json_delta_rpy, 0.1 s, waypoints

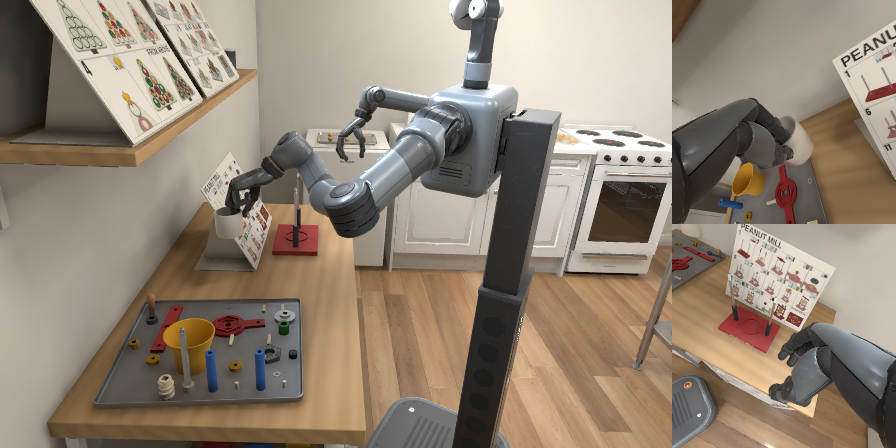R 514 -255 272, -32 13 -94, 83 51 -21, 40, tips 17 18 124, 26 75 125, 6 75 124, -15 75 121. L 530 351 252, 14 10 -99, -72 -67 -17, 0, tips 16 -40 123, 24 -54 125, 6 -56 124, -14 -42 56. Base. Camera -257 1271 739, 44 -81 -40, -87 -49 3

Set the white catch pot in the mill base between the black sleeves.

{"right": {"position": {"x": -0.3, "y": -0.5, "z": 0.7}, "grip": 0.41, "thumb": {"thumb_x": 0.1, "thumb_y": -0.3, "thumb_z": 0.1}, "index": {"index_x": -0.1, "index_y": 0.4, "index_z": 0.1}, "middle": {"middle_x": 0.0, "middle_y": -0.3, "middle_z": -0.3}, "ring": {"ring_x": -0.4, "ring_y": 0.4, "ring_z": 0.0}}, "left": {"position": {"x": 8.1, "y": -85.8, "z": 16.0}, "rotation": {"roll": -0.1, "pitch": -0.2, "yaw": -2.5}, "thumb": {"thumb_x": 5.1, "thumb_y": -31.7, "thumb_z": -15.9}, "index": {"index_x": -1.0, "index_y": 17.7, "index_z": -8.1}, "middle": {"middle_x": 0.0, "middle_y": 14.8, "middle_z": -8.7}, "ring": {"ring_x": 0.2, "ring_y": 0.7, "ring_z": 0.5}}}
